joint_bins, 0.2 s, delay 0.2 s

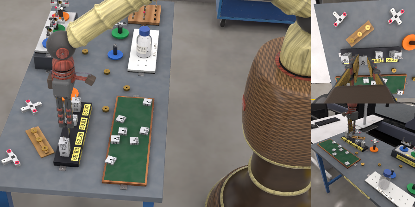R joints -15 55 13 55 0 56 17, 789 200 107, 1 0 -100, -4 -100 0, 27. Torso joints 212. Camera 528 1379 1231, -1 -75 -66, -100 -3 4

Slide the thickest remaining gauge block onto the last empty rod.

128 128 128 128 128 128 128 35 128
